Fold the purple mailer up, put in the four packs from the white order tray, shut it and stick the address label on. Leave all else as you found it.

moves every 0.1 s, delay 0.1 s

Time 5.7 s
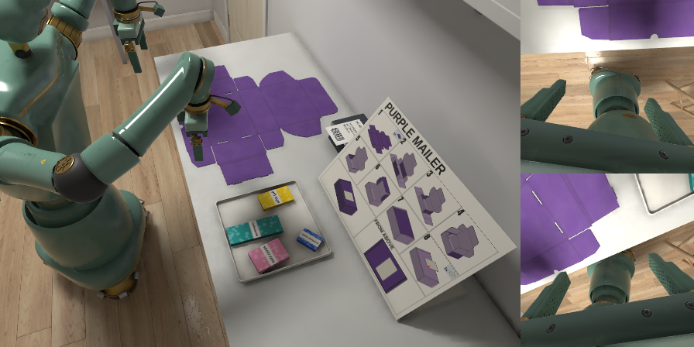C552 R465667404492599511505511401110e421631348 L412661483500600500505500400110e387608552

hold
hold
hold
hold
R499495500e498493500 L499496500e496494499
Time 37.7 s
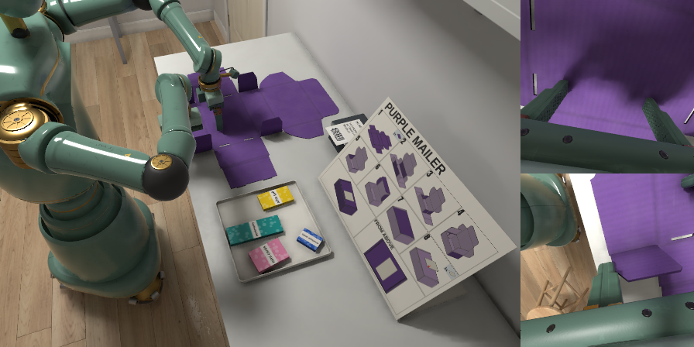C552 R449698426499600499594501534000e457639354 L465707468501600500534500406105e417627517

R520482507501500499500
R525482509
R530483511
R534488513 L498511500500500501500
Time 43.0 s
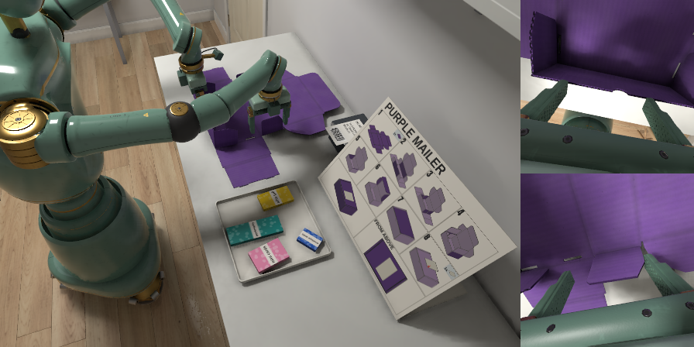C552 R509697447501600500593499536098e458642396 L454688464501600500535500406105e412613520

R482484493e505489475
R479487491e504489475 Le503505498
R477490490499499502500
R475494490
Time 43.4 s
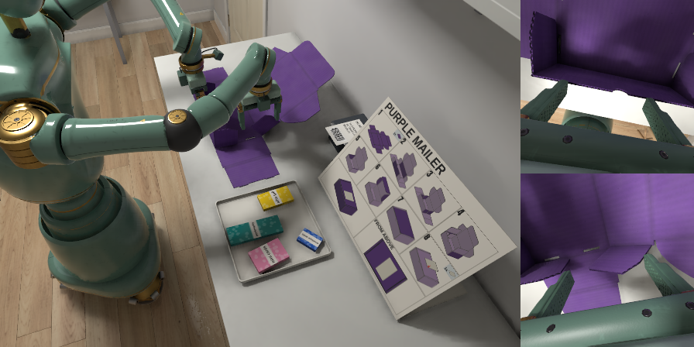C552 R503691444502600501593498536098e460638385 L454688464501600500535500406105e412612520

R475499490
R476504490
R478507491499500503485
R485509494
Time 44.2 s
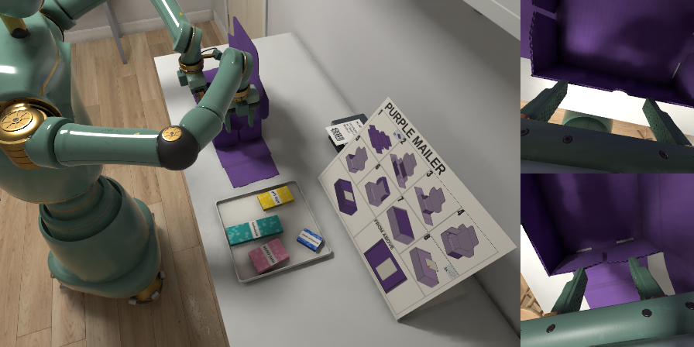C552 R488690439501600501593499536059e460637371 L454688464501600500535500406105e412612520

R501507500
hold
R501507500
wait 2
L500505500
L500497503
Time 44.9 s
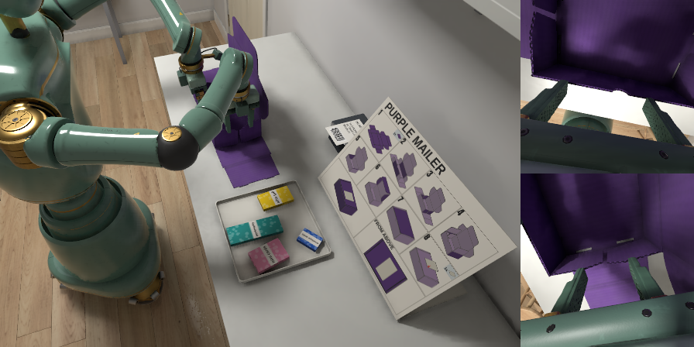C552 R488690439501600501593499536058e460637372 L454688464502600500535500406105e412612520

L500492519
L499490537500500500500
L499495548501500498500
R501507500499500501510 L500500551501500497460
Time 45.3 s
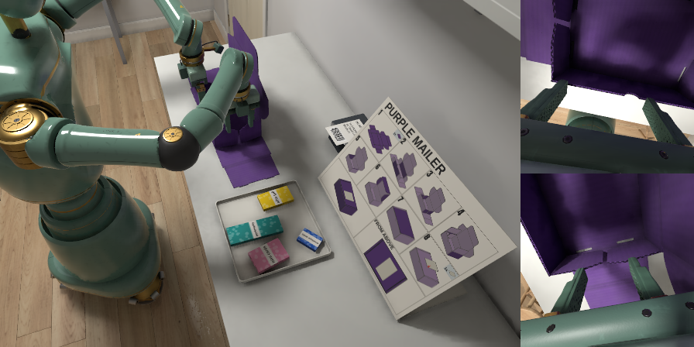C552 R488690439501600501593499536058e460637371 L454685472501600500535500406106e409611526

L500503552501500497460
R501507500 L499503552502499497460
L500503552502499497460
L500504552502499497460
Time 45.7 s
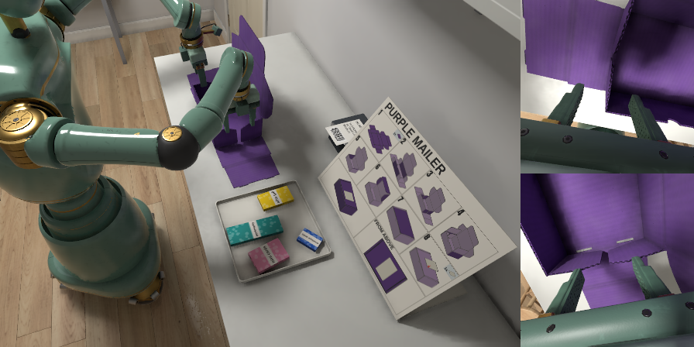C552 R488690439501600501593499536068e460637371 L453685494506600502535500406049e399612542

L497512550502500497475
L495519548502500497500
L495524546502499497500
L495526546502499497500
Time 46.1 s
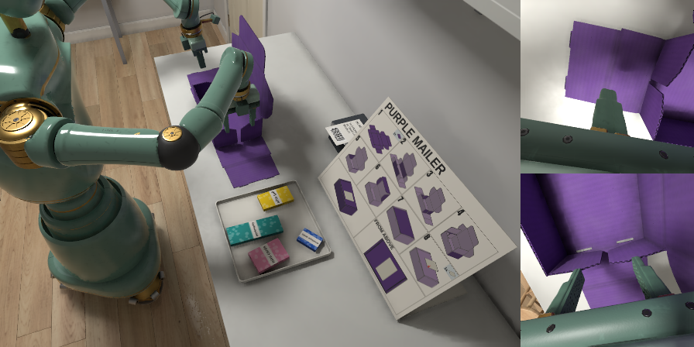C552 R488690439501600501593499536068e460637371 L452690516511599504535500406000e388617554

L494526545501500497500
L494524542501500497500
L497515526
L500506509
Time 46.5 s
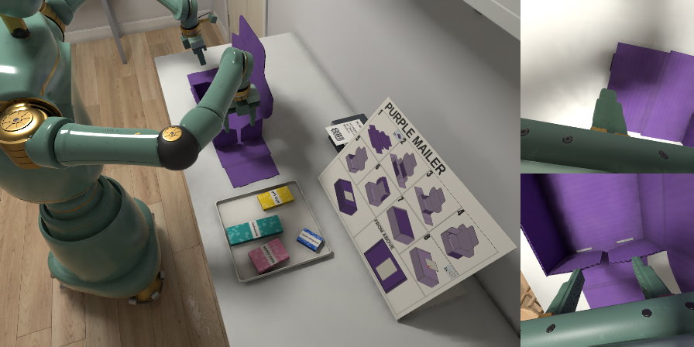C552 R488690439501600501593499536068e460637371 L449700535516599505536499407000e378626562

hold
hold
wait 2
L502501500
hold
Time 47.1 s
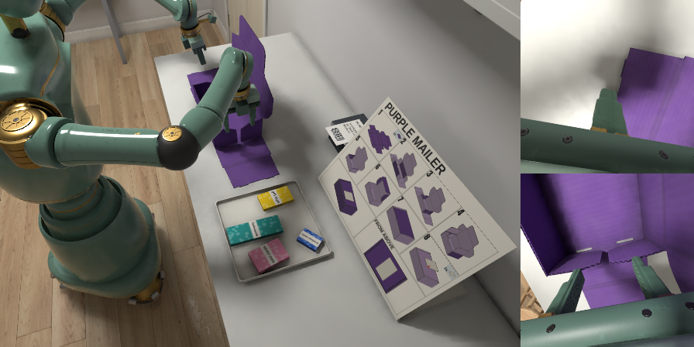C552 R488690439501600501593499536068e460637371 L449702537516599506536500407000e377627563

L502502500
hold
hold
hold
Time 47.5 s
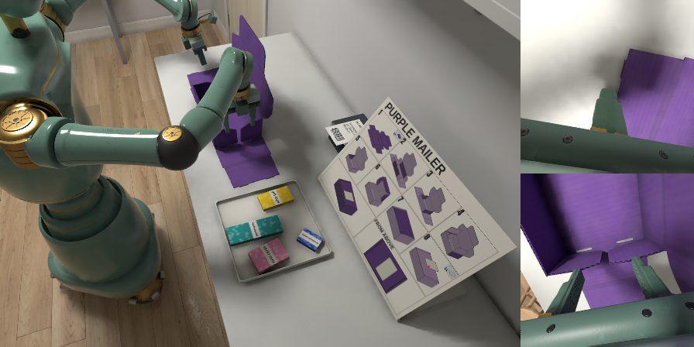C552 R488690439501600501593499536068e460637371 L449702537516599506536500407000e377627562

L502508500
L503516501
L503514501
L502508499
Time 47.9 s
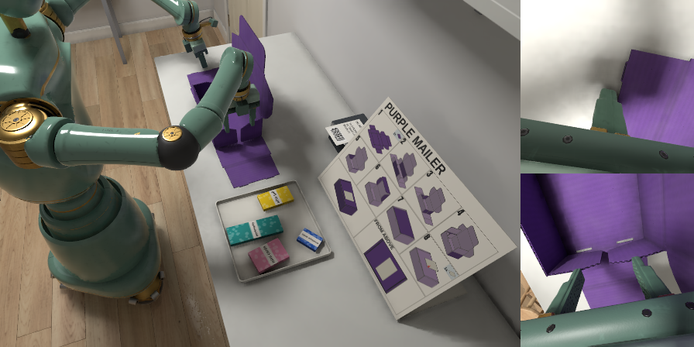C552 R488690439501600501593499536068e460637371 L450706537516599506536500407000e378629562

L502503497
L503501495
L503501494
L503501494
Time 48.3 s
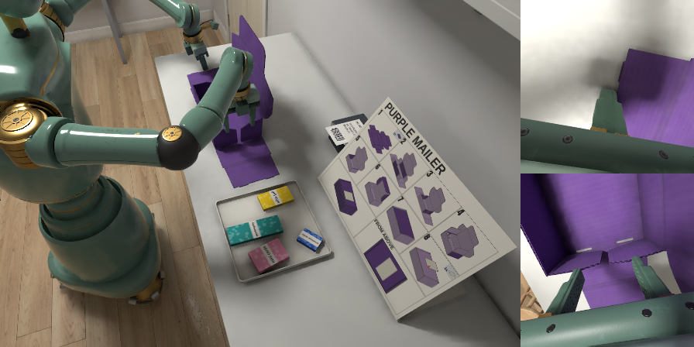C552 R488690439501600501593499536068e460637371 L451707536516599506536500407000e379630562

L502501496
L502500497
L502496497
L502490497
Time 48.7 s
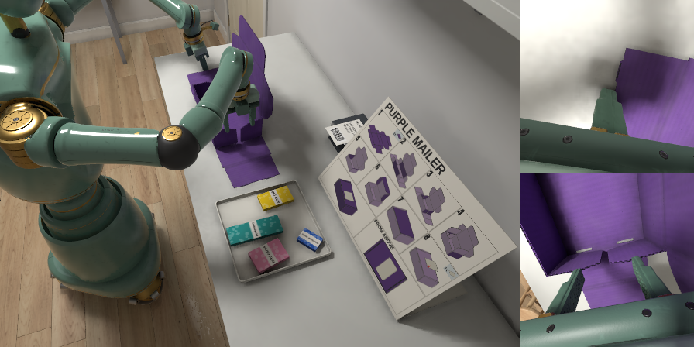C552 R488690439501600501593499536067e460637371 L451707535516599507536501407000e380629561

L503484495
L504479493499500499500e500487498
L506475489496501498500
L507473484492501497500
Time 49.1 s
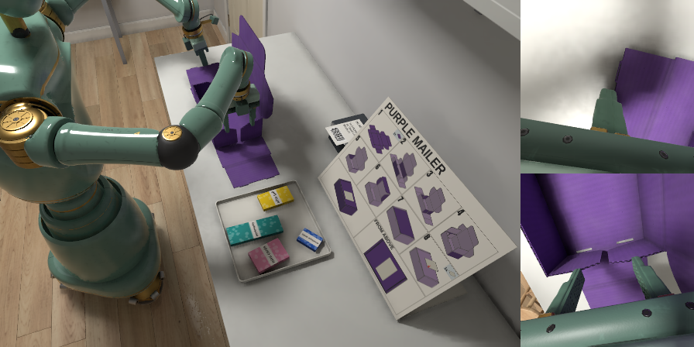C552 R488690439501600501593499536068e460637371 L451700534516598506536500407000e380626561

L509476480489502496500
L510481478489502496500
L510488479489502496500
L509496481490502496500
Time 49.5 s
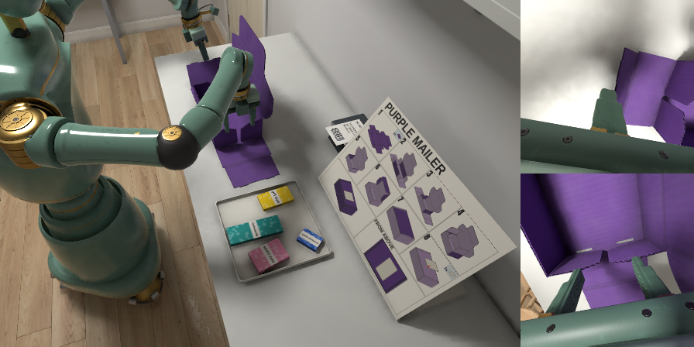C552 R488690439501600501593499536068e460637371 L454690526521597492533486407000e378623561

L506509487491501496500
L505518492490501496500
L506505488488502497500
L508487482486502499500
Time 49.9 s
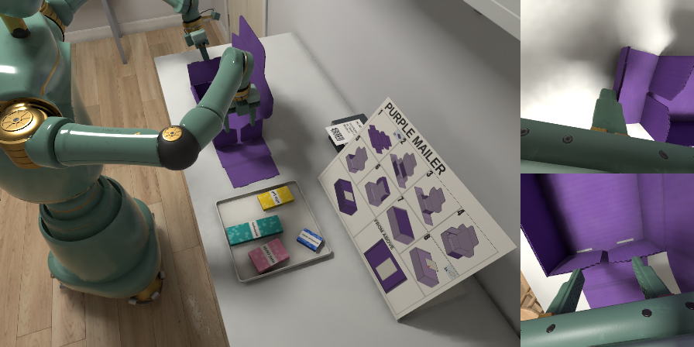C552 R488690439500600501593499536067e460637371 L456693521526594478530471409000e377628562

L511478477486502500500
L511480478488502500540
L508488486492501499540
L504496495497500500540
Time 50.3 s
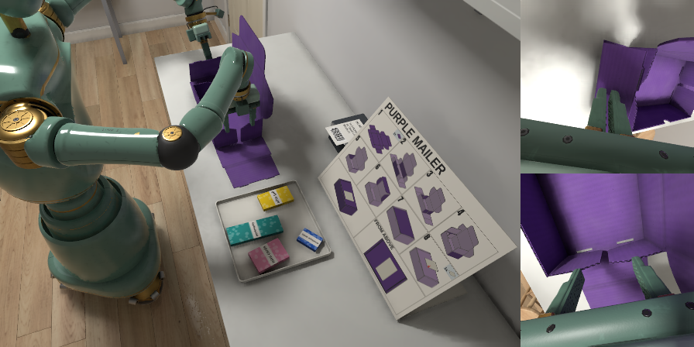C552 R488690439500600501593499536068e460637371 L460685513525588461528455415021e379629562

L502500499499500500540
L502501500500500500535
hold
L502502497500500500500
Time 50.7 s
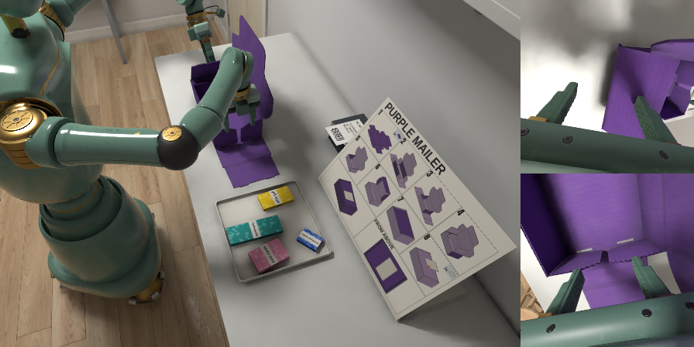C552 R488690439501600501593499536068e460637371 L460685512526588459527453416080e379629562

L507503482496500500500
L513505467493500501480e518503490
L513506465494501501500e520501488
L511505470e518499488
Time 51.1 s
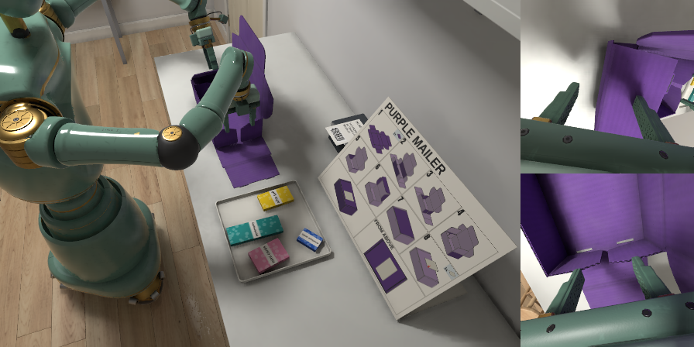C552 R488690439501600501593499536068e460637371 L463685505525585454527449419076e383630560

L509504473500500500500e517500488
L508505475502500501495
L505509483508499502500
L503514493515499503492
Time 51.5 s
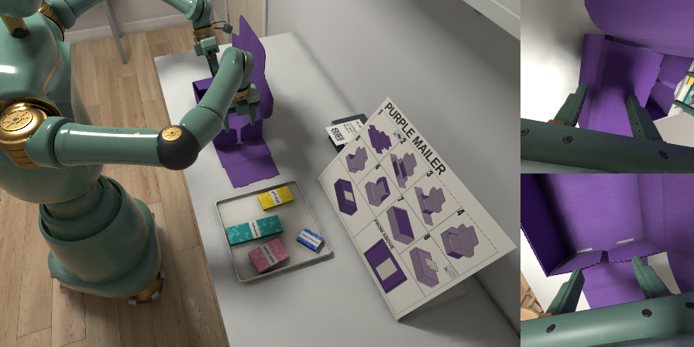C552 R488690439500600501593499536068e460637371 L467687492524586454528449419055e391630554

L502519500519499503500
L502523503519498503495
L504523506518498498500
L507521508518498493500
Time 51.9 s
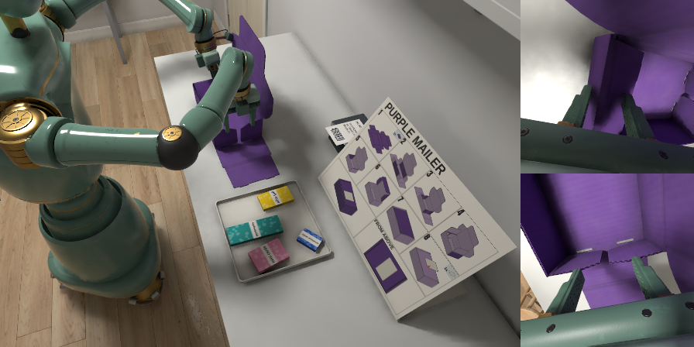C552 R488690439500600501593499536067e460637372 L468695492522595478532472409043e399625547

L509516509518497491500
L509511509517496490500
L509508508517496490500
L508505507516496490500e512490480
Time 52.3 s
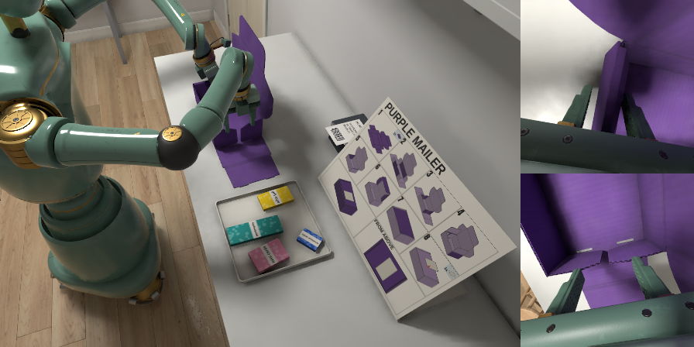C552 R488690439500600501593499536067e460637371 L470701495534594501533489406043e403621540

L506502504511497492500e508493486
L502501502505499495460e503496494
L501500502502499497460
L500500503501500498464
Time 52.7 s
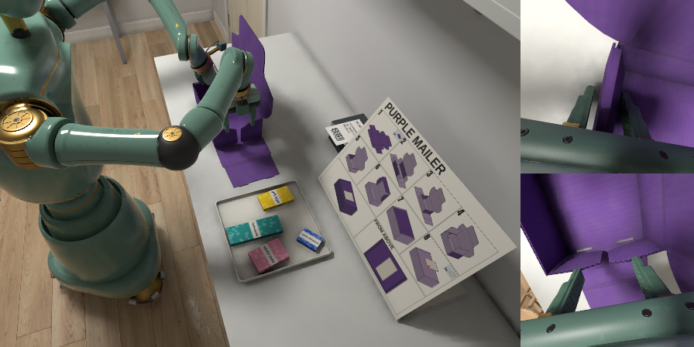C552 R488690439500600501593499536068e460637371 L472702496544588517536500407027e406618535

hold
L501501500501500501500
R501501500500500500500 L501501498500500500500
L501501498499500500500
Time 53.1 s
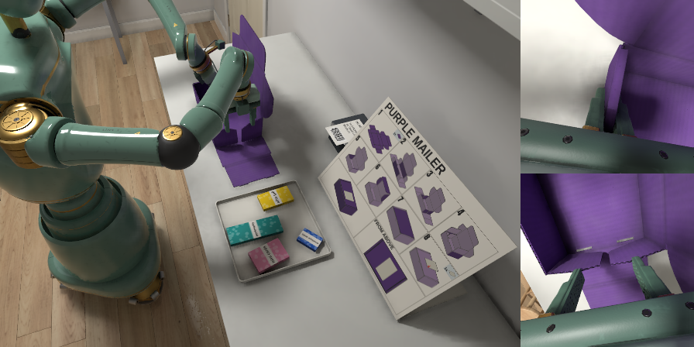C552 R488689439500600501593499536068e460637372 L472701498546587518536500407009e406618536

hold
hold
hold
L500505498500500500507
L500509499
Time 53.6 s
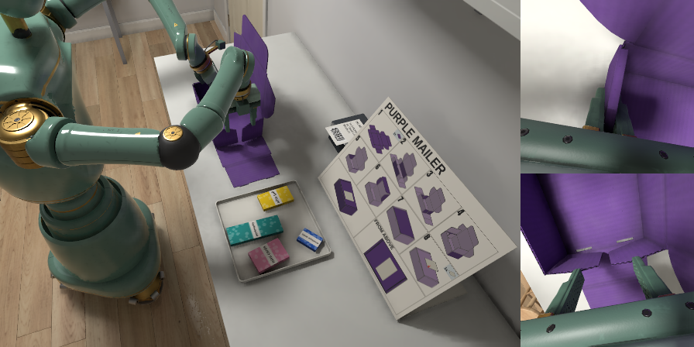C552 R488689439500600501593499536068e460637371 L472701498546587517536499407009e406618536

R500502500 L500512499
L499515499499500501507
L500517499
L500518499
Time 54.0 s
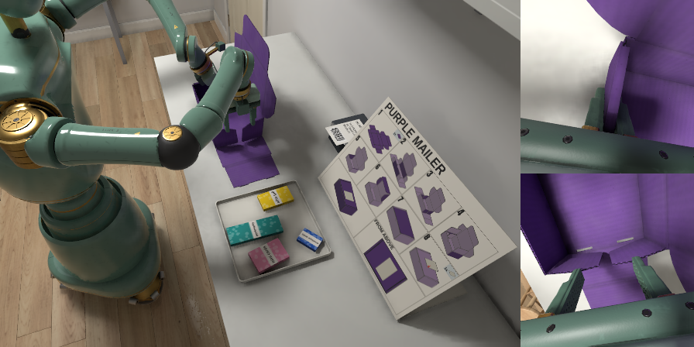C552 R488689439500600501593499536068e460637371 L472703498546587517536500407010e406619536

L500517500
hold
hold
hold
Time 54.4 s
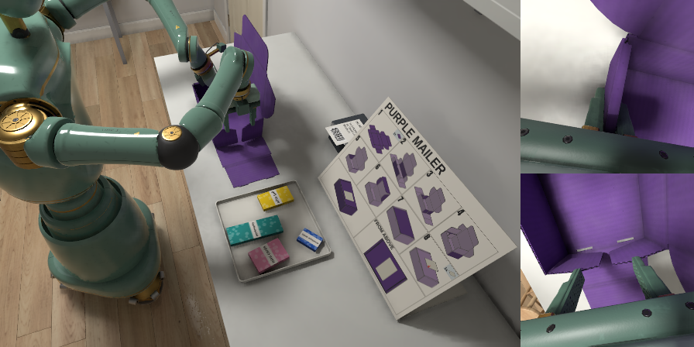C552 R488689439500600501593499536068e460637372 L472704497544588516536500407010e406620536

R501501500 L501514500500500497490
R501496497 L501510500
R502491493500501500500 L501505500
R502491488501506500500
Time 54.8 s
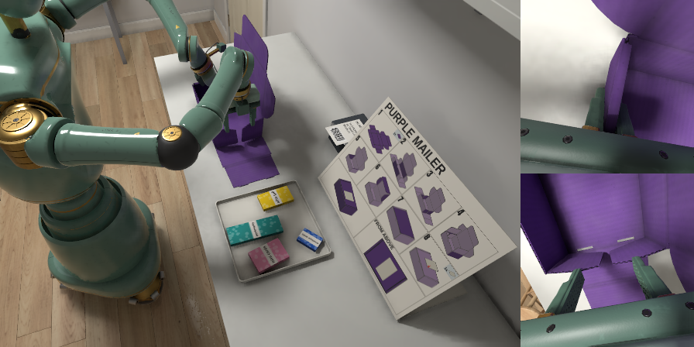C552 R488689438500600501593500536068e460636371 L472704497544588516536499407009e406620536

R501496483501512499500 L501504500
R501501480502517499500
R502502479502519500460
R502502480502519500460
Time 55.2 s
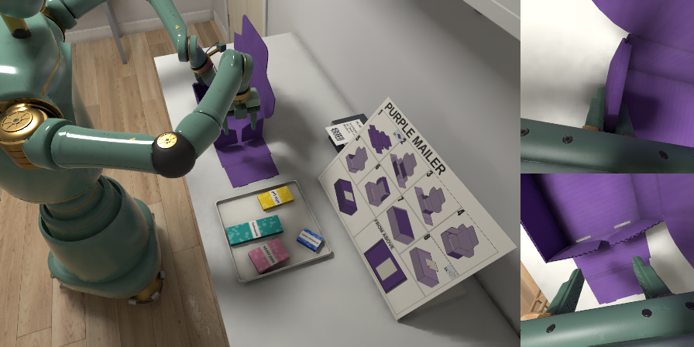C552 R489687431502600503598498520068e459635363 L472704497544588516535499407009e406620536

R502502481502519500460
R503503481502519500470
R504505481501519500500
R507507482501520499500 L501504500501499498500
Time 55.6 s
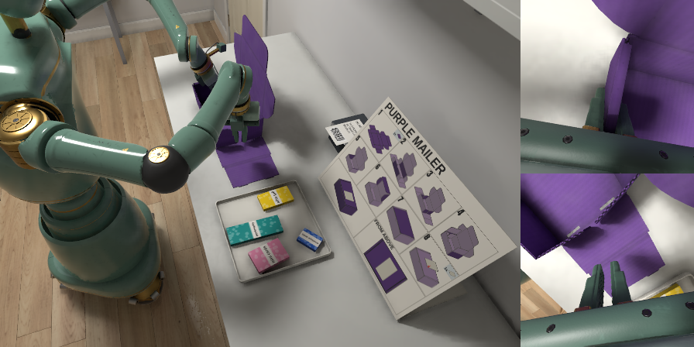C552 R489688423504600506600497492000e457634354 L472704497544588516535499406009e406620536

R509509484502520499500
R510510485502519500500
R510510486502519500500
R510510485502519499500
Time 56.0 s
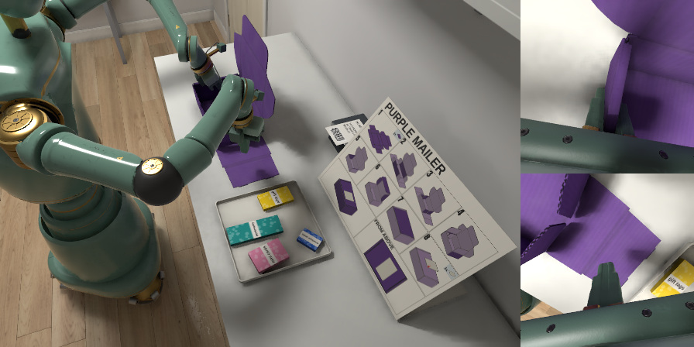C552 R493691416506600507593497463000e455635349 L472704497544588516536499407009e406620536

R509510485502519499500
R510510485502519499500
R510510486502519499500
R510509486502519500500
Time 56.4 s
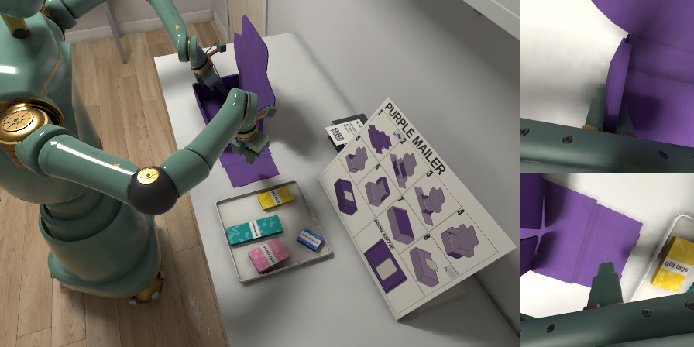C552 R496695410510599508581497441000e453637344 L472704497544588516536499407009e406620536

R510509486502519500500
R510510485502520499500
R510511485502520499500
R510510485502519499500
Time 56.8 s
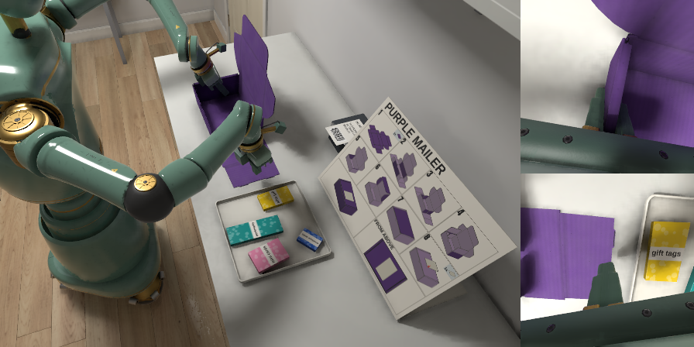C552 R501700403513599507557498418000e451639341 L472704497544588516536499407009e406620536

R509509486501518499500
R505505492501511500500
R502502497
hold
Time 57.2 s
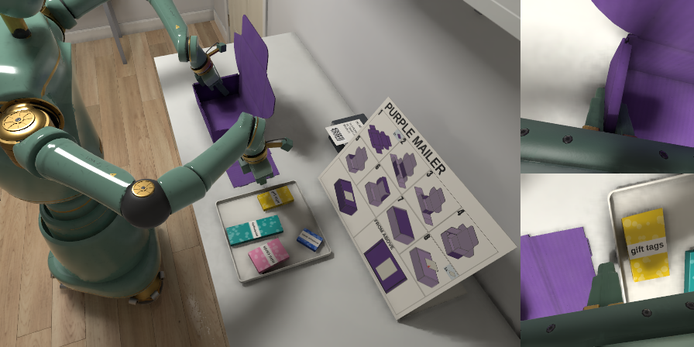C552 R505703398516599506536500407000e450640339 L472704497544588516536499407009e406620536

hold
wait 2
R499499501
R498499501
R498499500
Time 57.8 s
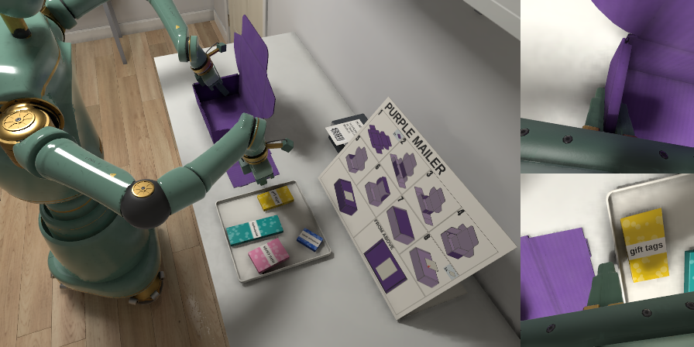C552 R505703398516599506536500407000e450640339 L472704497544588516536499407009e406620536

hold
hold
R497508501500501500500
R495515501
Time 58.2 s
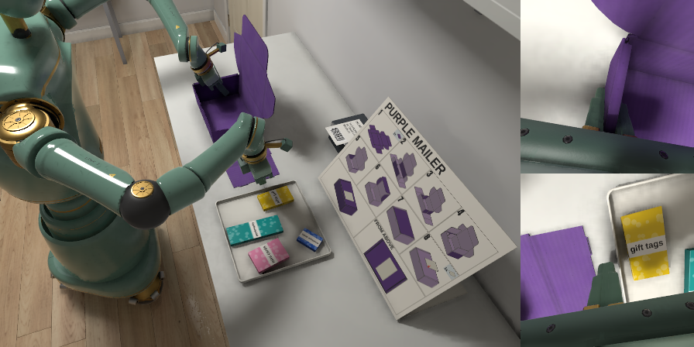C552 R504703398516599506536500407000e450640339 L472704497544588516536499407009e406620536

R496513501500500499500
R498507502
R499503503
R498501505
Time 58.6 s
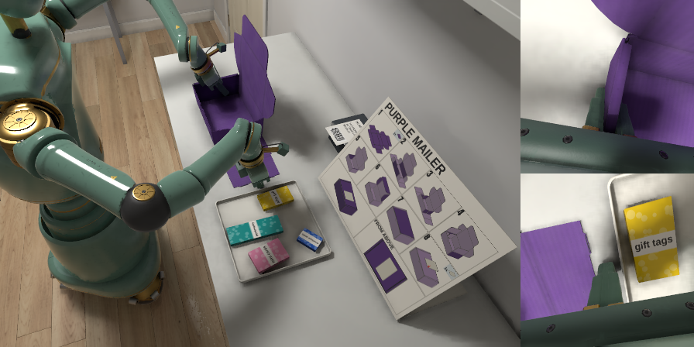C552 R503708398517598506536500407000e450642339 L472704497544588516536499407009e406620536

R498500506
R498500506
R499500504
R499499502
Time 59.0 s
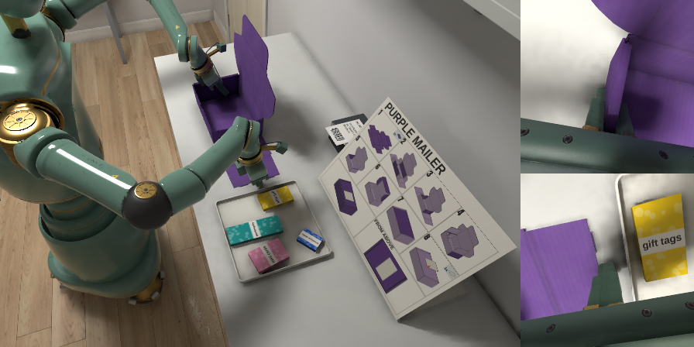C552 R502708400517598506536500407000e450642340 L472704497544588516536499407009e406620536

R499495501
R499490502
R499484503
R498479506501500501500
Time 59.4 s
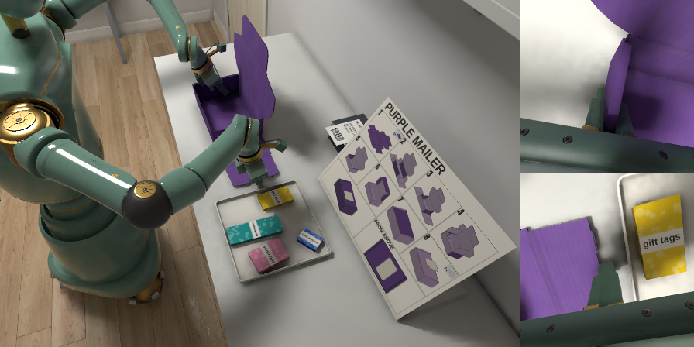C552 R502707401517598506535499407000e450641340 L472704497544588516536499407009e406620536

R496474510504499502500
R494472515507498503500
R493475519510498504500
R492481521511498504500e500493500
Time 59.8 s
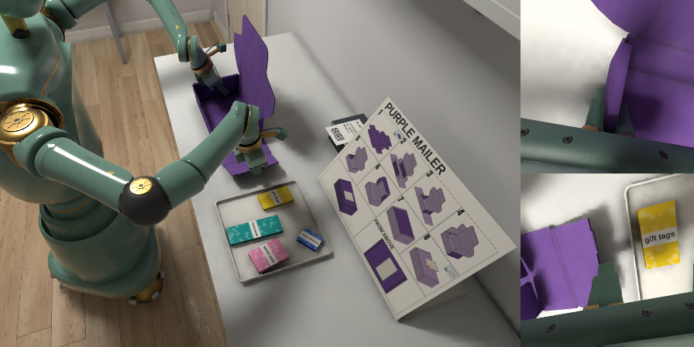C552 R501696404515598510536504407000e450637340 L472704497544588516536499407009e406620536

R493488521511498504500
R493496519510498504500
R496508513509499503500
R497517509509499503500
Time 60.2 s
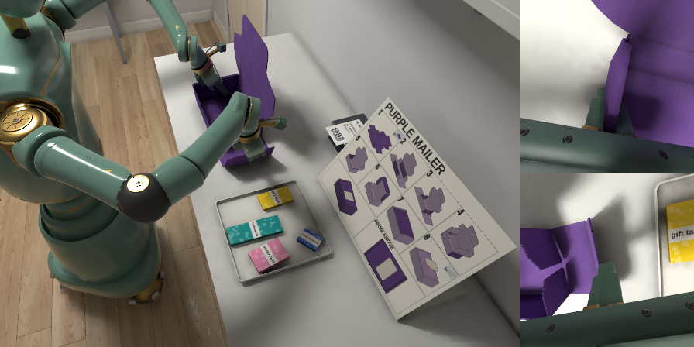C552 R498690411509597524538518409000e450636340 L472704497544588516536499407009e406620536

R496505512511498506500
R494486518512497508500
R493478523511498509500
R493480523509498508540
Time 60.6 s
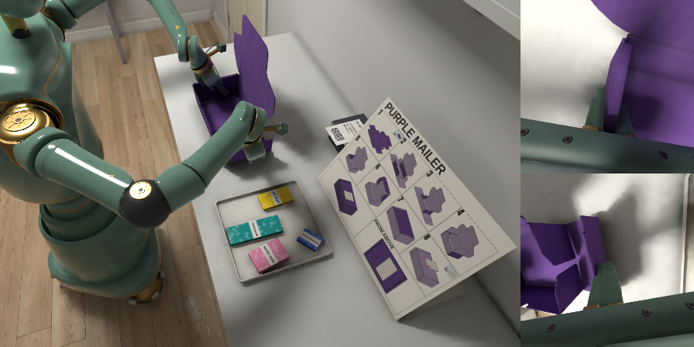C552 R496691417500592539538536415000e450639339 L472704498544588516536499407009e406620536

R496487515506499505540
R499496506502500502540
R500500501500500500540
R500501500500500500535
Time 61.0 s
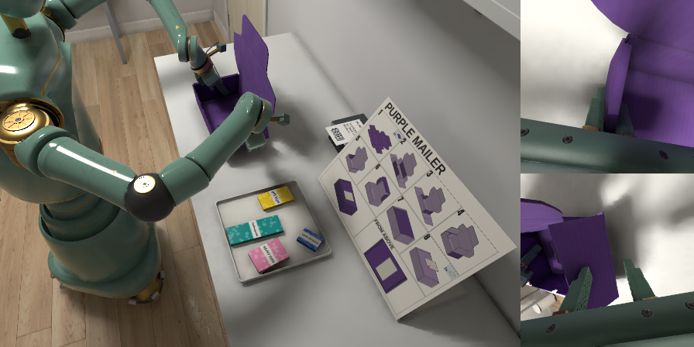C552 R494686424492588547536547419045e452639342 L472704498544588516536499407009e406620536

hold
R499501503
R494502517503500503500
R488504532505499506480
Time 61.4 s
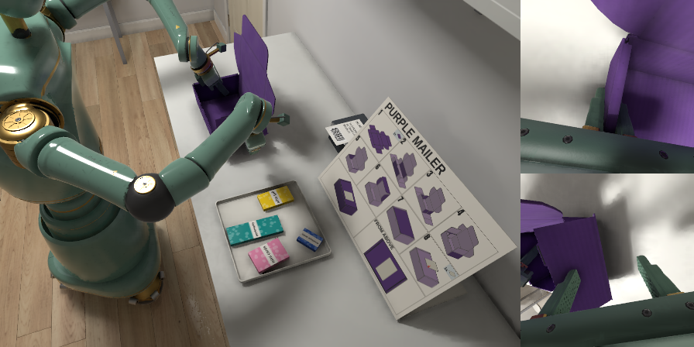C552 R494686424492588547536547419080e452639342 L472704497544588516536499407009e406620536

R486505534
R487504529501500501500
R487504526
R488505524499500500495
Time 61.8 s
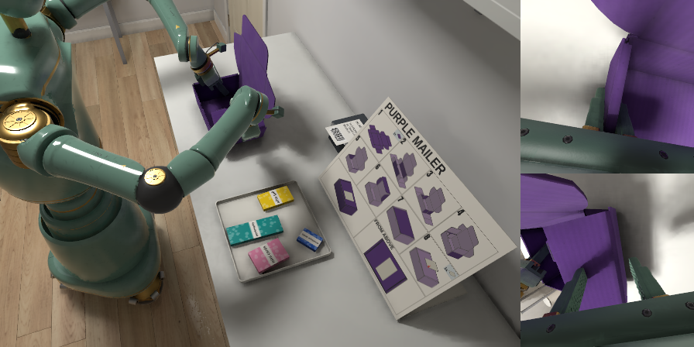C552 R489687435487585551534552422060e455641349 L472704497544588516536499407009e406620536

R492509516493500497500
R497513507487501493492
R500519501484502490500
R503524499484502489495
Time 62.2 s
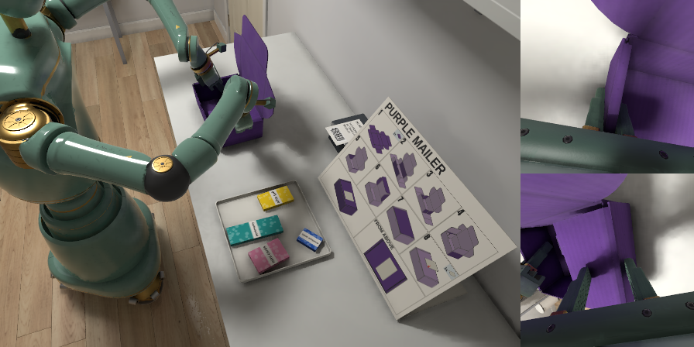C552 R485690444492590543535543417048e457640355 L472704497544588516536499407009e406620536

R506523499487502486500
R510521498491503483500e502496508
R512517498493503482500
R512512498493503482500
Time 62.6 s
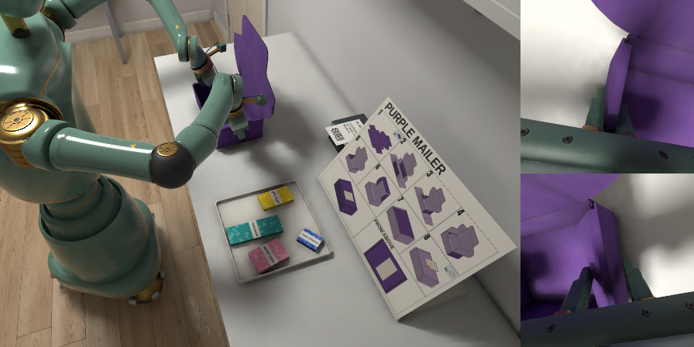C552 R487699444509596527538522410043e458638361 L472704497544588516536499407009e406620536

R511508499494504482500
R510505499495505482500
R507503499497503487500
R503501499500501492460
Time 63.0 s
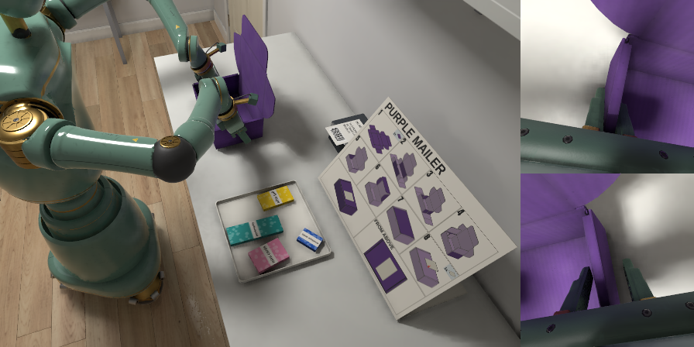C552 R492703443538591517536502407043e459637364 L472704497544588516536499407009e406620536

R502500498501501496460
R504500494499501498469
hold
hold
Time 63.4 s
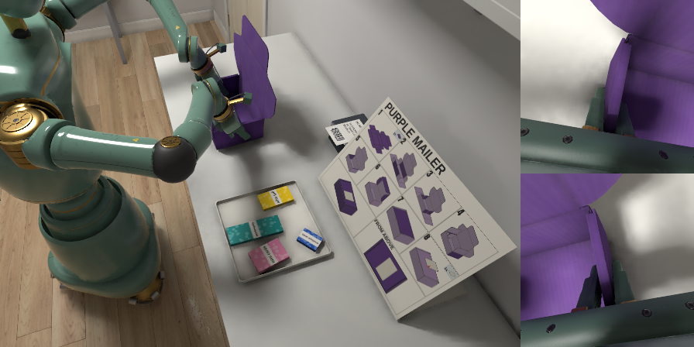C552 R493702443546587517535500406010e459637364 L472704497544588516536499407009e407620535

hold
hold
hold
R500506500501500501507
R500510501
